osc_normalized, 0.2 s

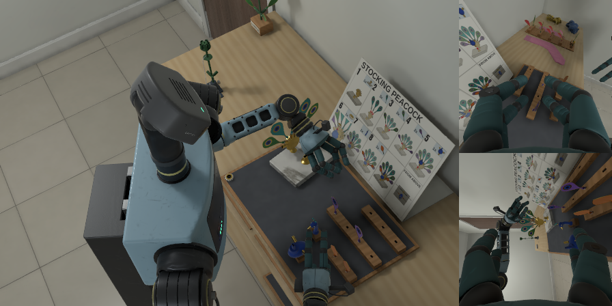R 327 61 216, 11 97 -20, 4 -21 -98, 112, tips 19 -66 131, 19 66 131, -19 66 131, -19 -66 131. L 396 320 221, 59 -61 -53, -62 -76 19, 24, tips 18 21 131, 19 -20 131, -19 -20 131, -19 20 131. Base. Camera 310 -729 1669, -12 61 -78, 99 2 -14

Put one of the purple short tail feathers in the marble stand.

[0.000, 0.000, 0.000, 0.000, 0.000, 0.000, -1.00, 0.000, 0.000, 0.000, 0.000, 0.000, 0.000, 0.000, 0.000, 0.000, 0.000, 0.000, 0.000, 0.066, -0.166, -0.109, -0.048, -0.155, -0.141, 0.57, 0.000, 0.000, 0.000, 0.000, 0.000, 0.000, 0.000, 0.000, 0.000, 0.000, 0.000, 0.000, 0.000, 0.000, 0.000]
